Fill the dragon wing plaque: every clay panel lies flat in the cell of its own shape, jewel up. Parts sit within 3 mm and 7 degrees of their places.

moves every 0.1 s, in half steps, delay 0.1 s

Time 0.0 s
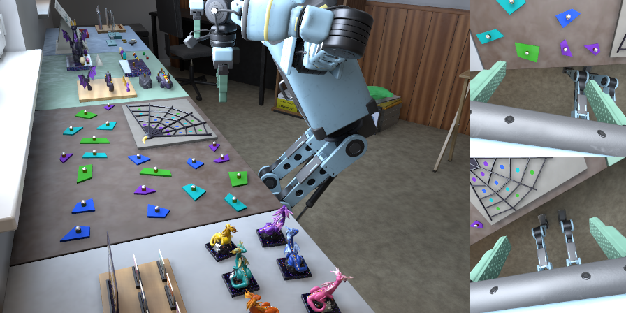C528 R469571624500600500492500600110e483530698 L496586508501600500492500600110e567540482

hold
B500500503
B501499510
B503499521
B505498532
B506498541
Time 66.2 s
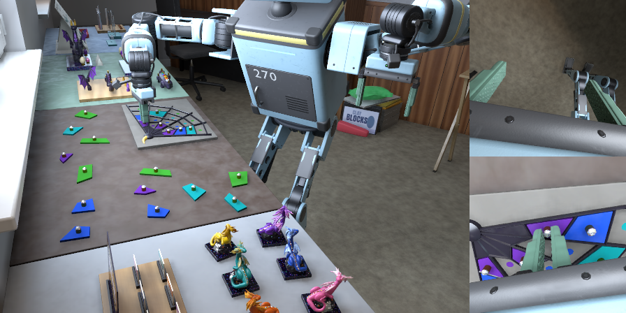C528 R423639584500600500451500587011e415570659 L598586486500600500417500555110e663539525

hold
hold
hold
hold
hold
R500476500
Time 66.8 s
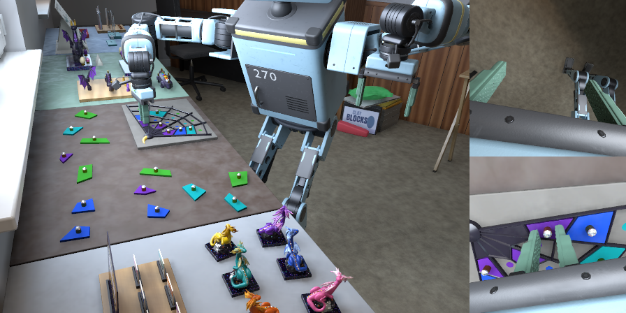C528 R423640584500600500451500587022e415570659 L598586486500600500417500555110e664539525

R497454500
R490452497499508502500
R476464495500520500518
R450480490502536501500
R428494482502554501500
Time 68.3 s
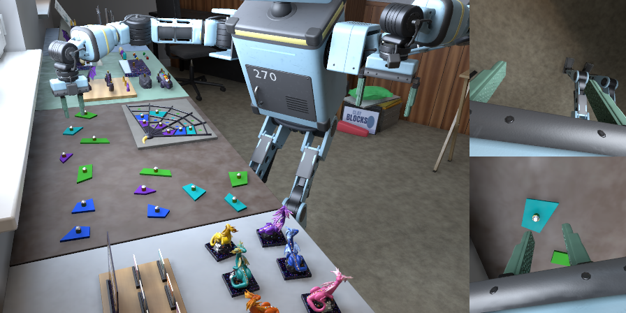C528 R364632571501600500589499546040e415569628 L598586486500600500417500555110e663540525

R482508494500512503500
hold
hold
hold
R500520503
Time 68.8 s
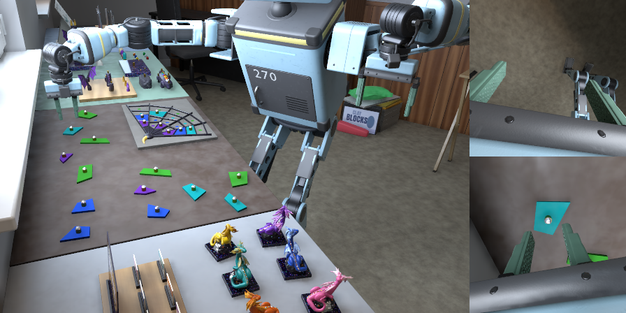C528 R362633570500600500591500542040e415570625 L598586486500600500417500555110e663540525

R502538504
R503542502
R500534500
R500522500
R500510500500500500468
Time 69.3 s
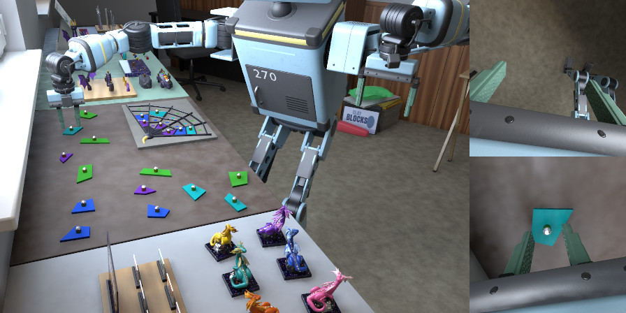C528 R362642571500600500591500542040e415574625 L598586486500600500417500555110e663540525

R500506500
R500504500
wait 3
R500500500500500500497
R500500500500500500497
R500500500500500500497
R500500500500500500497
R500496500500500500497
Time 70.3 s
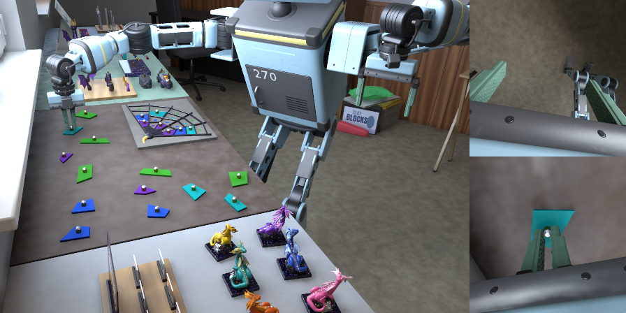C528 R362642571500600500591500542011e415574624 L598586486500600500417500555110e663540525

R500478500500500500497
R502456501500500500497
R510446507500492500497
R522450517500478500497
R541466532498458499497
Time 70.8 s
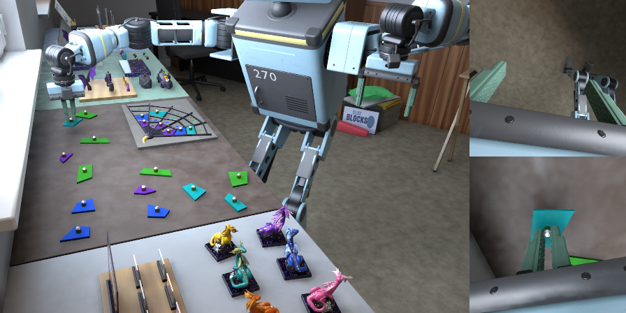C528 R364632573500600500587500549011e414569630 L598586486500600500417500555110e663540525

R560484546498440499500
R579494558501424498497
R589500565501414498500
R595500570500408497497
R600500574500402497500
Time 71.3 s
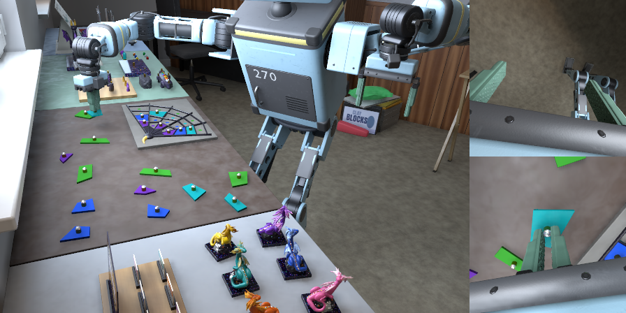C528 R385630588499600500533500594011e415569659 L598586486500600500417500555110e663540525

R603502576500398497500
R601504575501400498500
R590506566501412498500
R576508556500426497500
R554512541500446497500
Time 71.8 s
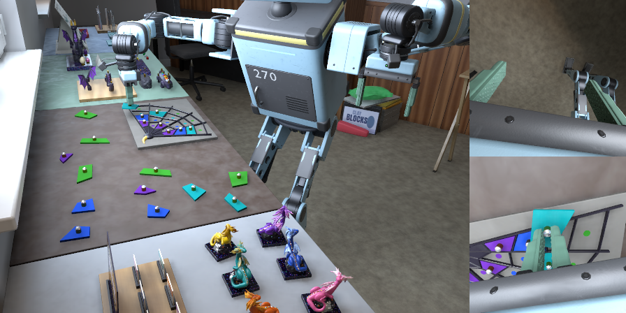C528 R410631607499600499450500586011e424572683 L598586486500600500417500555110e664540525

R533512526501466498500
R516512512501482498497
R505512504501494498497
R500508500
R498502499500502500497
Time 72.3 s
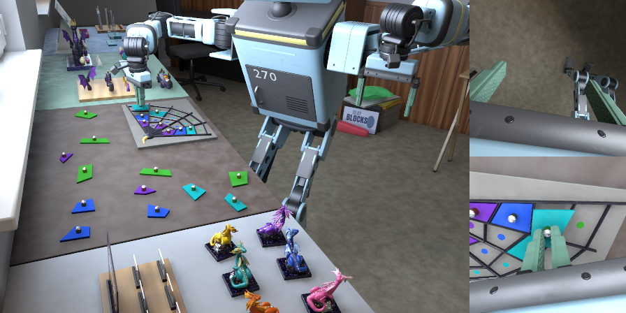C528 R415634611500600500436500577011e427573686 L598586486500600500417500555110e663540525

R500500500
R500500500500500500497
R500500500500500500497
R500500500500500500497
R500500500500500500497
R500500500500500500497
R500500500500500500497
R500500500500500500497
R500508500500500500497
R497518500500500500497
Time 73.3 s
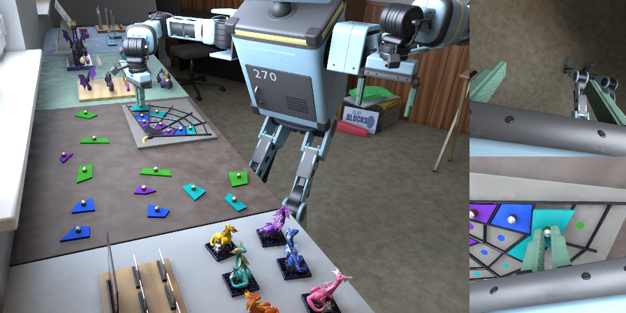C528 R415634611500600500437500577011e426573686 L598586486500600500417500555110e663540525

R497522500
R500520500500500500497
R502516501499500502497
R500512500499500502497
R500508500
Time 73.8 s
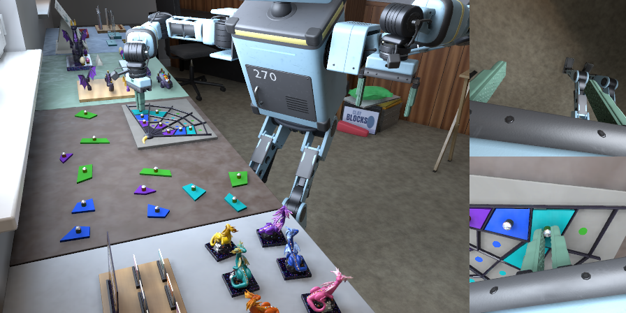C528 R414639611500600500437500577011e426573686 L598586486500600500417500555110e663540525

hold
R500502500500500500497
hold
R500502500501500498511
hold
R500502500500500500500
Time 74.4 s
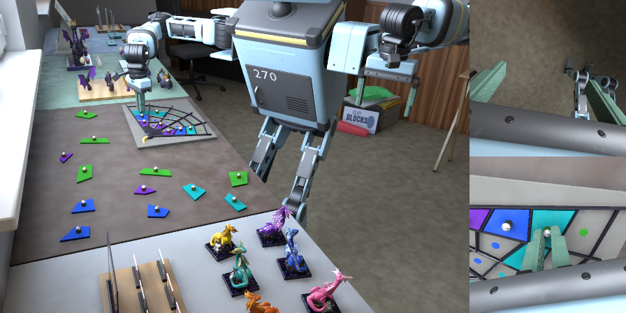C528 R414640611500600500437500577022e426573686 L598586486500600500417500555110e663540525

hold
hold
hold
R500476500
R497454500
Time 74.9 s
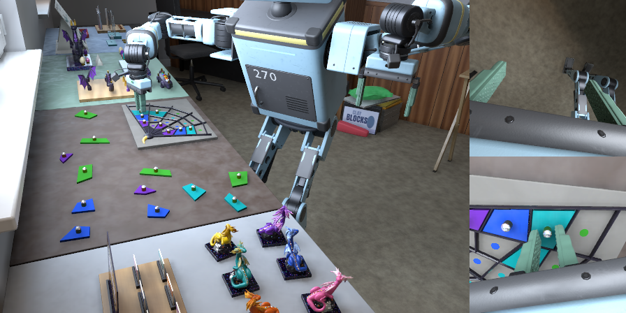C528 R414638611500600500437500577022e426573686 L598586486500600500417500555110e663540525

R487452500500502500500
R473464499500506500518
R447480497500510500500
R422494496500514500500
R397500497502520501500
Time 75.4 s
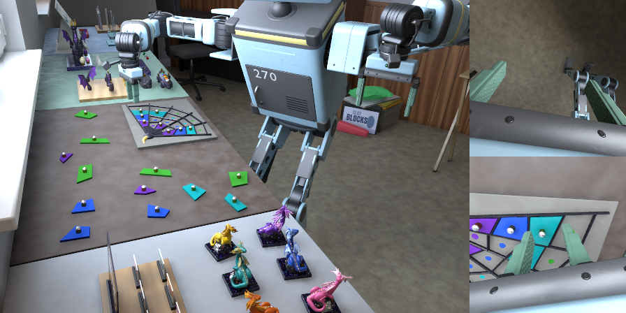C528 R403629611500600500442500582040e425572684 L598586486500600500417500555110e663540525

R380502496502522501500
R372504496499524502500
R374504497499524502500
R391508497500520503500
R410510496500516503500e480494447
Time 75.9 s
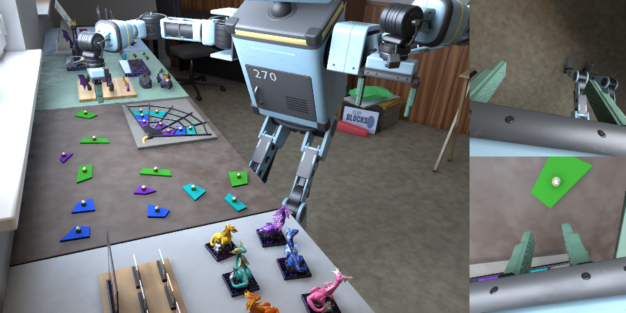C528 R371631610501600500461501592040e418572670 L598586486500600500417500555110e664540525

R436510499500512503500
R460508500500508503500
R483508499
hold
hold
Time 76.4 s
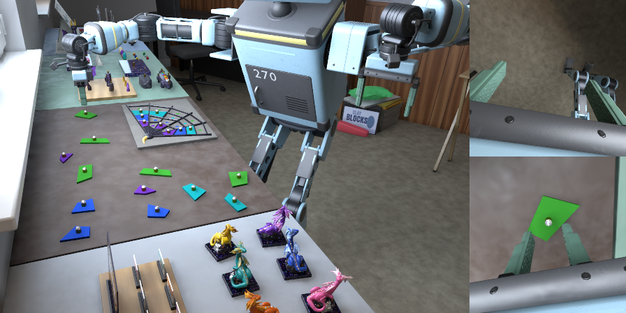C528 R362633609500600500467500594040e416571663 L598586486500600500417500555110e663540525

hold
R502520504
R504538505
R503542502
R502534501
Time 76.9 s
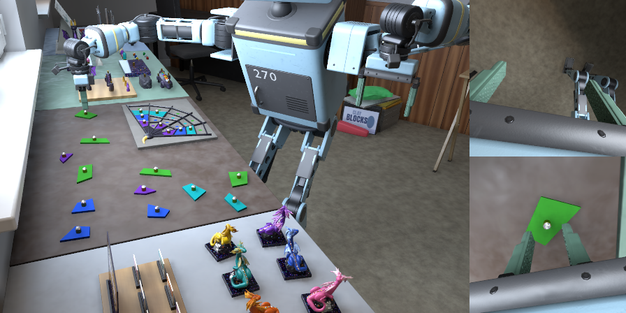C528 R362639610500600500467500594040e416573663 L598586486500600500417500555110e663540525

R500522500
R500512500500500500468
R500506500
hold
hold
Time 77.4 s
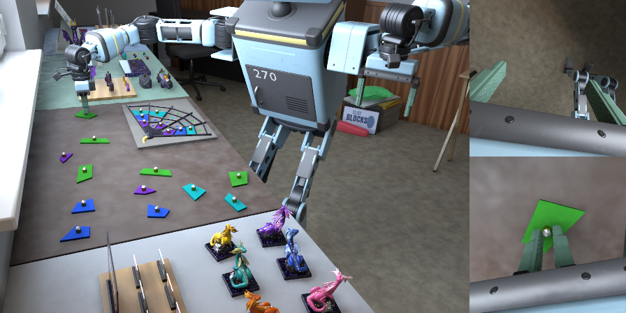C528 R362642610500600500467500594012e416574663 L598586486500600500417500555110e663540525

hold
R500478500
R503454500500500500497
R512444501500498500497
R528450503500496500500
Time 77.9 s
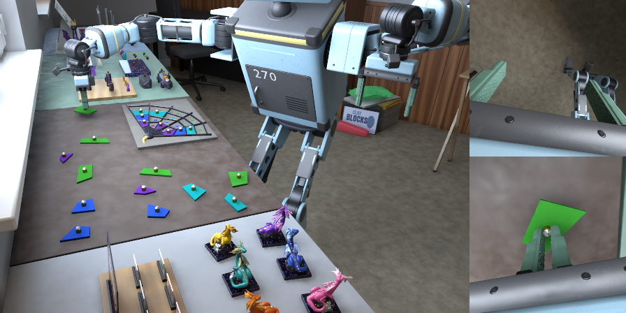C528 R363635610500600500466500594011e417572665 L598586486500600500417500555110e663540525

R554466509500494500500
R579484515501490498500
R605494520500486497500
R624498522500484497500
R633500524500484497500
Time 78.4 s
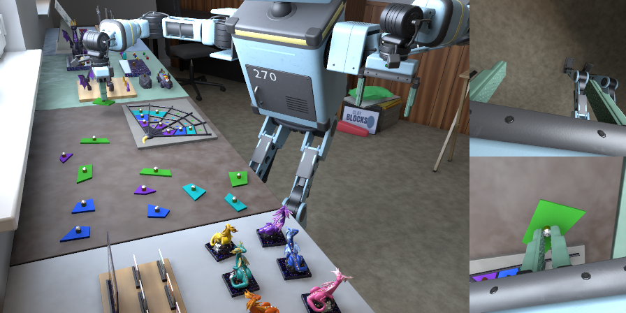C528 R386630614499600500457500590011e424572682 L598586486500600500417500555110e663540525

R635500525500482497500
R635502525500482497500e540510556 Le498500499
R630504524500484497500e538512549
R614508519500486497500e532508537
R595510517501488498500
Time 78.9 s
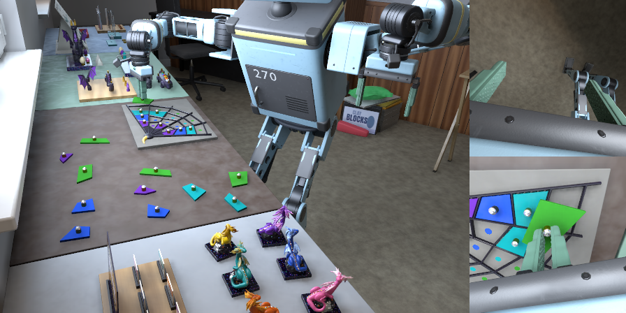C528 R421630621499600500443500582011e434574697 L598586486500600500417500555110e663540525

R566510513501490498497
R540512508500494497497
R518512503500498497497
R504510501501500498497
R500506500500500500497
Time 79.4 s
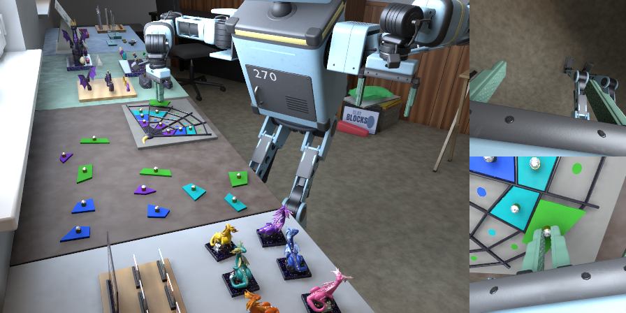C528 R431633623500600500440500580011e436574699 L598586486500600500417500555110e664540525

R500502500500500500497
R500500500500500500497
R500500500500500500497
R500502500500500500497
R499510502500500500497
R496520502500500500497
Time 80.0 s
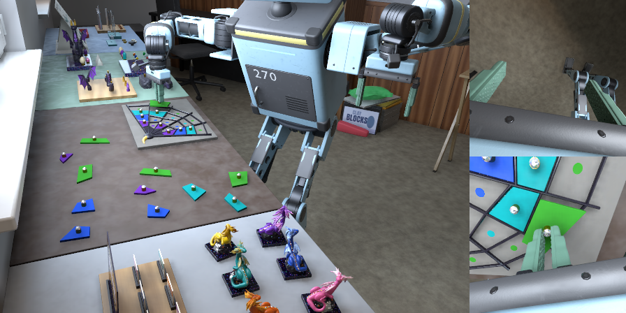C528 R431635623500600500439500580011e436573699 L598586486500600500417500555110e664540525

R496522502500500500497
R500520500500500500497
R500516500500500500497
R500510500
R500504500498500499497
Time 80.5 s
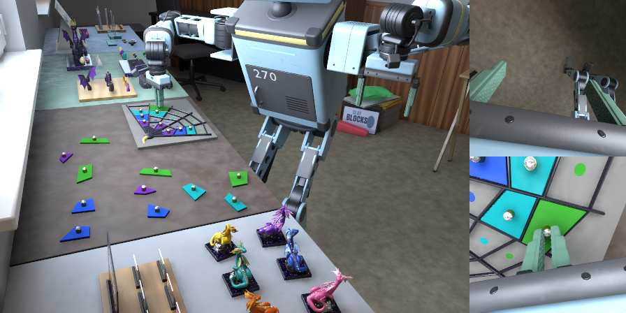C528 R430639623500600500439499580011e436573699 L598586486500600500417500555110e664540525

hold
hold
R500502500500500500511
hold
hold
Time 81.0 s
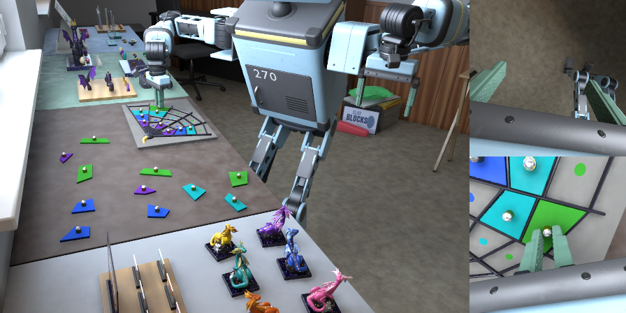C528 R430640623500600500439500580022e436573699 L598586486500600500417500555110e664540525

hold
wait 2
R500476500
R500454497
R501452488500502500500
R503464472502504501518
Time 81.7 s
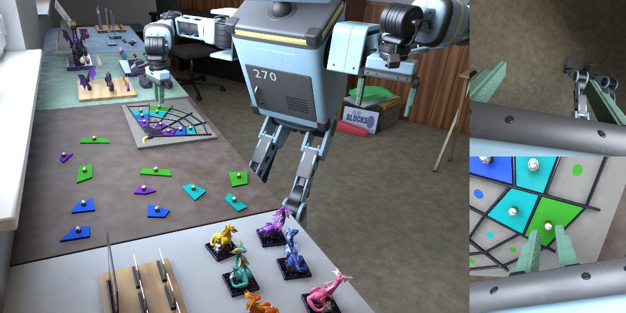C528 R430633623500600500440500580022e437573699 L598586486500600500417500555110e664540525

R507480448502506501500
R510494424500510500500
R514500403501512498500
R518500385501514498500
R518500375500516500500e441488364
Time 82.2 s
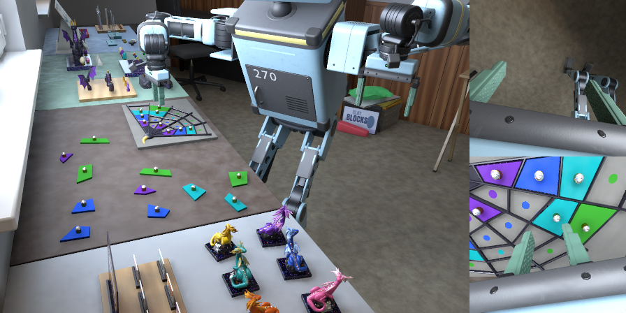C528 R434630599500600501448500585040e420572674 L598586486501600500417500555110e663540525

R518502375499516502500e457484362
R516500377499514502500
R518500375500514500500
R518500375500516500500
R518500375499516502500
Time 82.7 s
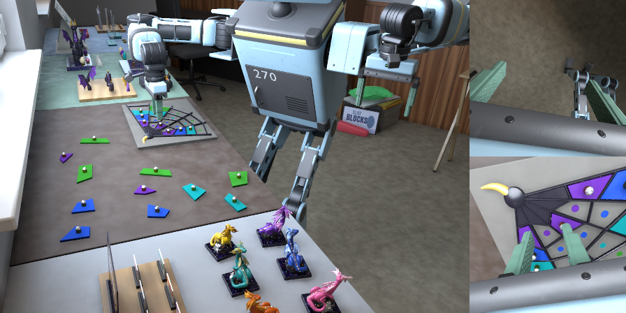C528 R439630564500600501462499592040e414569636 L598586486501600500417500555110e663540525

R518500375499516502500e519494376
R518500375497514500500e530496379
R516500374497514500500e539500384
R516502374499516502500e548504388
R516504374499516502500e558506391
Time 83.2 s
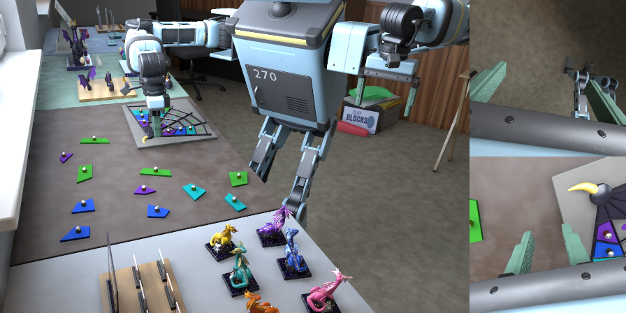C528 R444630530500600501476499597040e423569603 L598586486501600500417500555110e663540525

R515504378497514500500e566506397
R513506394497512500500
R510508412499510502500
R506510439499506502500
R504510462497504500500
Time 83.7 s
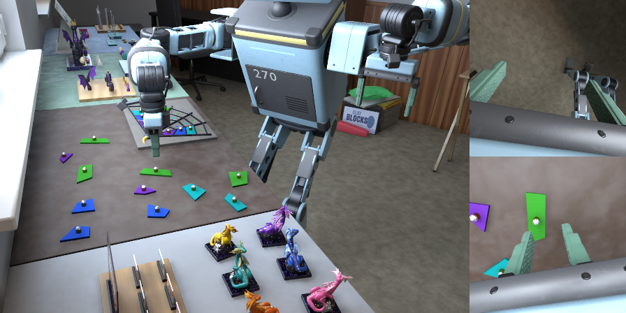C528 R448632503500600501487499599040e441571579 L598586486500600500417500555110e663540525

R498506483
hold
hold
hold
R499522502
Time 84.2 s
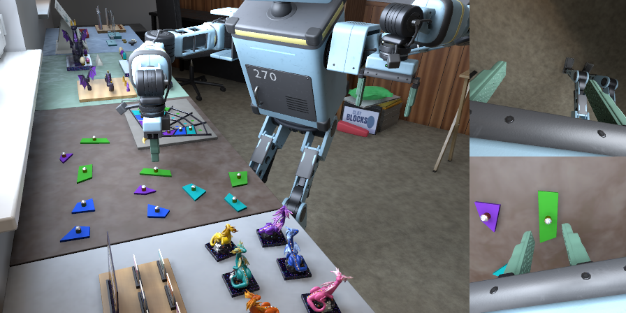C528 R448632501500600500488500599040e443572578 L598586486500600500417500555110e664540525

R500540503
R500544503
R500536500
R500524500
R500512500500500500468
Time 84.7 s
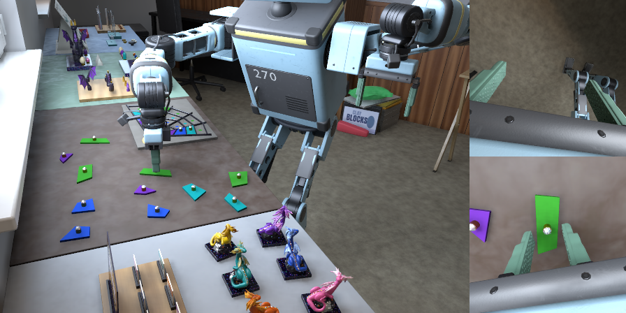C528 R448642502500600500487500599040e443576578 L598586486500600500417500555110e664540525

R500504500
R500502500
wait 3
R500502500500500500496
R500502500500500500504
hold
hold
R500478500
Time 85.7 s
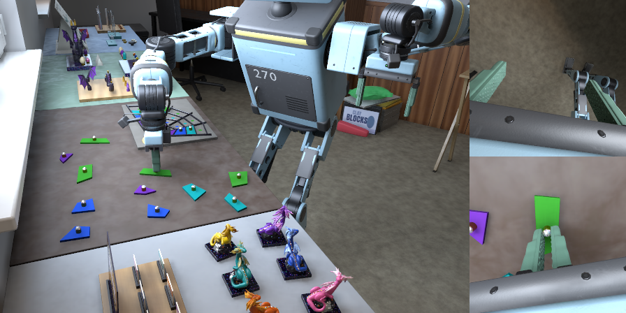C528 R448643502500600500488500599011e443577578 L598586486500600500417500555110e664540525

R500456503
R504444511500492500500
R509450524502482501500
R516464548500464500500
R525482572501448498500
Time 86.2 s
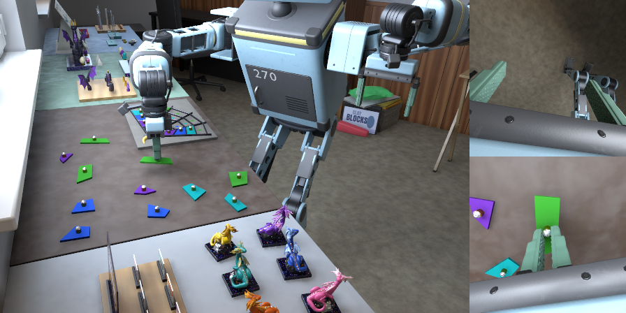C528 R449631505500600500478500597011e437570583 L598586486500600500417500555110e664540525

R532494593501434498500
R537500604501424498500
R541502612501416498500
R542500616503414500500e459492570
R543500618503414500500e464488570
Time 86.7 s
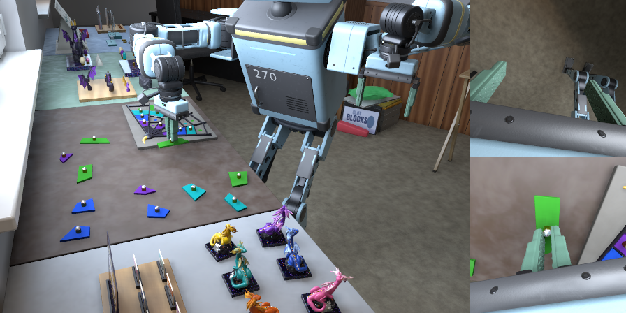C528 R458630529500600499426500567011e425570599 L598586486500600500417500555110e664540525

R541500617501414498500
R542502616501414498500
R541504614501414498500
R538506602501424498500
R531508584503438500500e488500539
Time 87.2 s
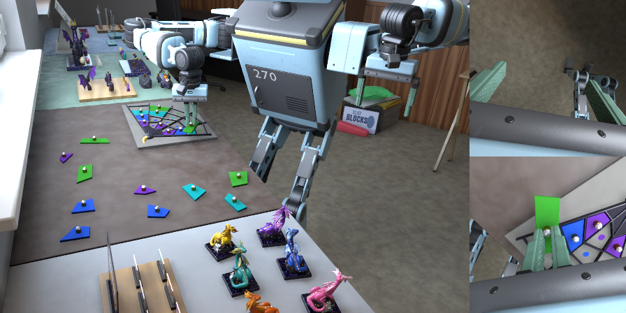C528 R470630563500600499401500485011e416569620 L598586486500600500417500555110e664540525

R522512560503456500500
R512512537501472498500
R507512518501486498500
R502510504
R500506500
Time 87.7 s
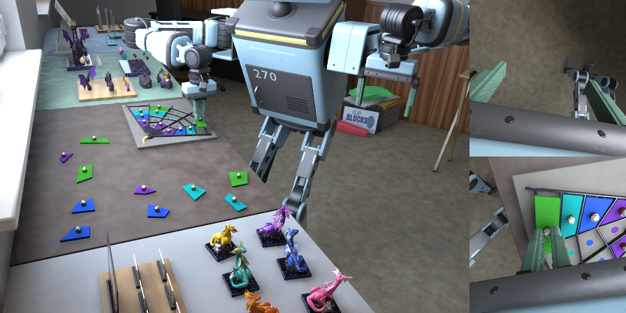C528 R474633575500600500410500456011e415570624 L598586486500600500417500555110e664540525

R500502500
hold
hold
R498510499
R498520496
R500524497
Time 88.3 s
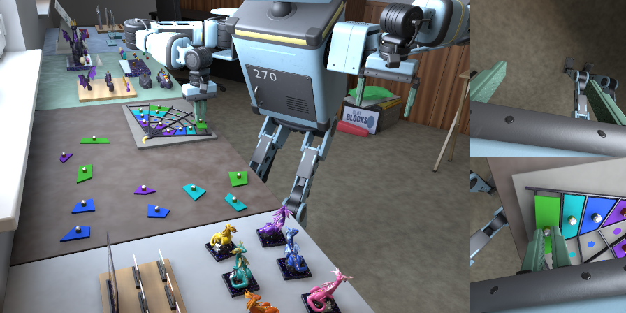C528 R474634575500600500410500456011e415571624 L598586486500600500417500555110e664540525

R500522500
R500516500
R500510500
hold
hold
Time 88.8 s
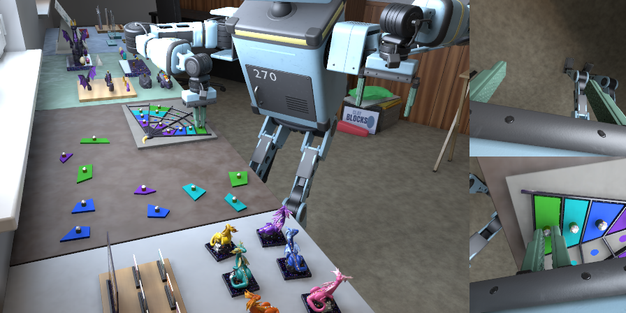C528 R474640575500600500410500456011e415574623 L598586486500600500417500555110e664540525

R500500500500500500511
hold
hold
hold
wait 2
R500478500
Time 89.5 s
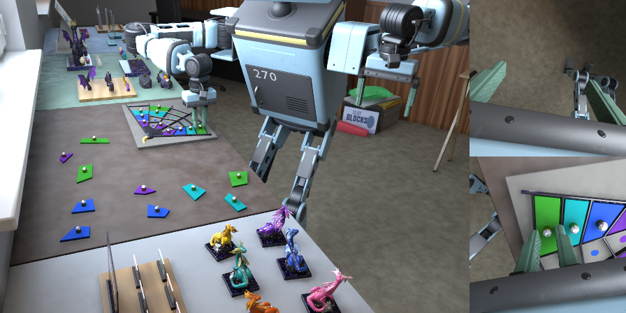C528 R474640575500600500410500456022e415574623 L598586486500600500417500555110e664540525

R500456497
R504454488500502500500
R512464474500506500518e507474470
R522480449500508500500e517480442
R531494423500512500500
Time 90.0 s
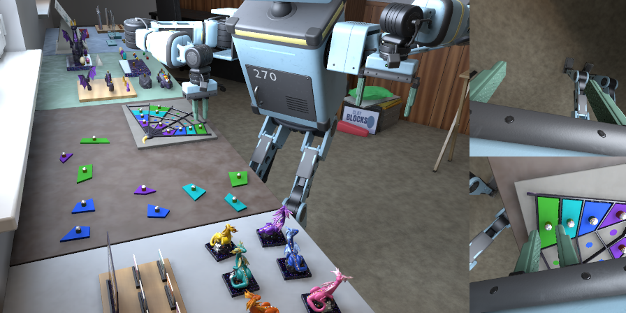C528 R475631572500600500409500458029e416569621 L598586486500600500417500555110e664540525

R542500399499516502500
R549500384499518502500
R552502376500518500500e565500391
R553502375500520500500e573498398
R553502375499520502500
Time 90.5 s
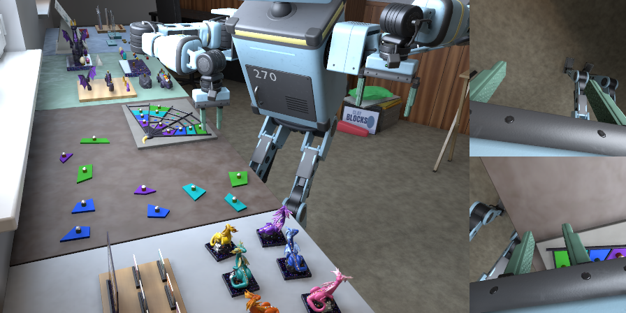C528 R488630540500600501404500473040e433568588 L598586486501600500417500555110e663539525

R553502375497520500500
R553502375497520500500
R551504378497518500500
R544506390497516500500
R536508410497514500500
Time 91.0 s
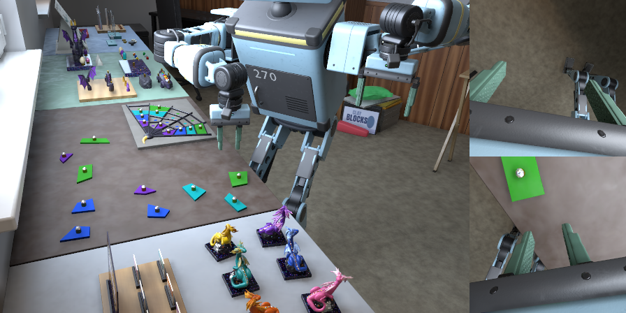C528 R503630507500600501400500492040e460571567 L598586486501600500417500555110e663540525

R525510438497510500500
R514510463497506500500
R503508482
hold
R498500499
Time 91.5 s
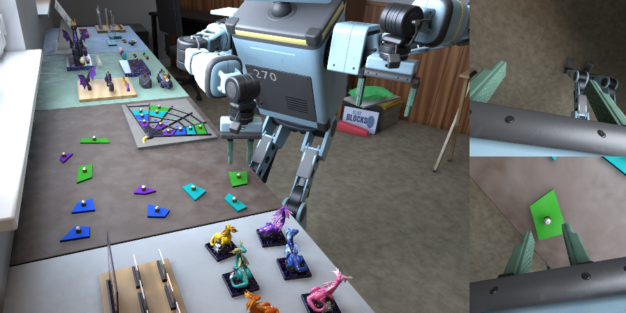C528 R508633495500600500400500498040e471573562 L598586486500600500417500555110e663540525

hold
R500504500
R500520500
R502538501
R502540501
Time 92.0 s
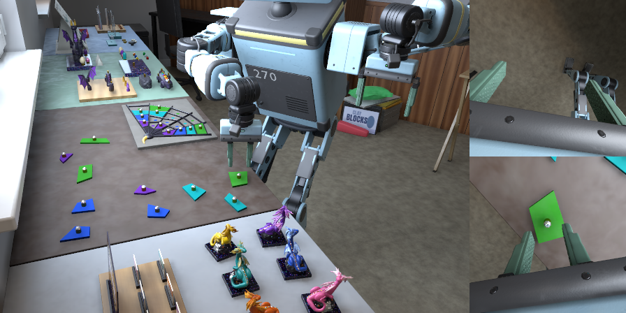C528 R508637495500600500400500498040e471575562 L598586486500600500417500555110e664540525

R499534502
R500522500
R500510500500500500468
R500504500
R500504500
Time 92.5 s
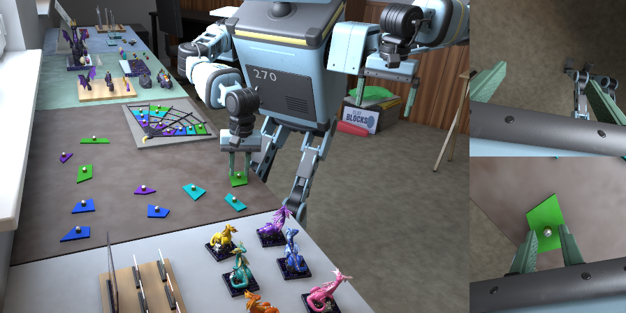C528 R508642495500600500400500498016e471578562 L598586486500600500417500555110e664540525

hold
hold
R500478500
R499456502500500500497
R493446510500504500497
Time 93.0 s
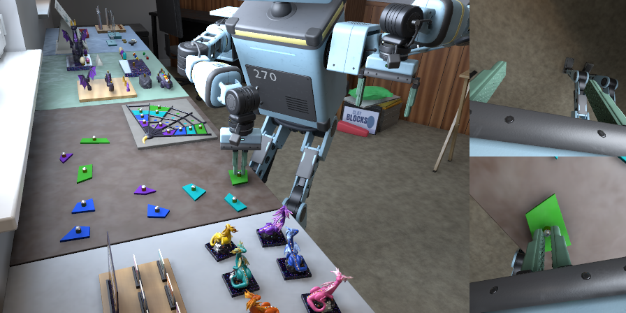C528 R508638495500600500400500498011e471576562 L598586486500600500417500555110e664540525

R482450524500508500497
R466464544500516500497
R449484567500522500497
R433496587501528498497e398484558
R422500602501534498497
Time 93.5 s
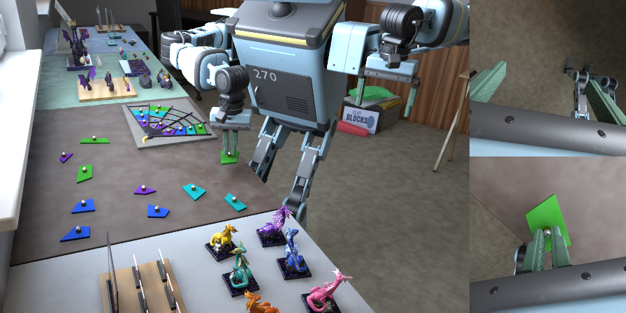C528 R497630510500600499401500515011e451570572 L598586486500600500417500555110e664540525

R420500608503536500497
R419500609503536500497
R418502611503538500497
R418502611503538500497
R416500610503538500497
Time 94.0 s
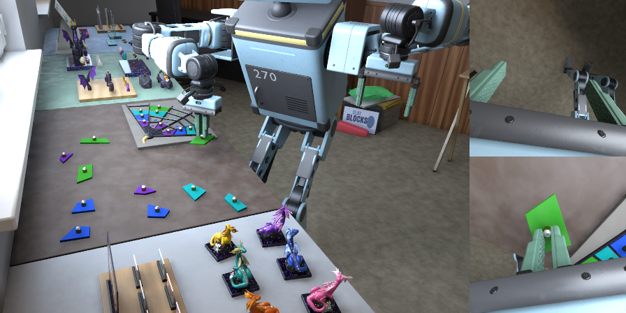C528 R475630539500600500412500548011e425568598 L598586486500600500417500555110e664540525

R417500608501536498497e442498625
R417500608500536500497e451496636
R416500610502536501500e465500637
R417502608503536500497e478502644
R419502609501538498497
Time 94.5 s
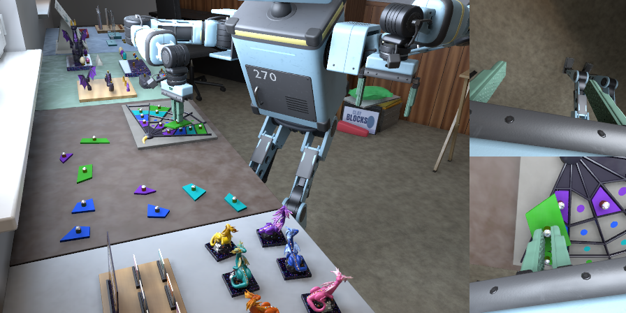C528 R454630566500600500431500573011e415568628 L598586486500600500417500555110e664540525

R419500606500538500500
R420500605502536501500
R418498604502536501500
R417500605502536501500
R419502606500536500500
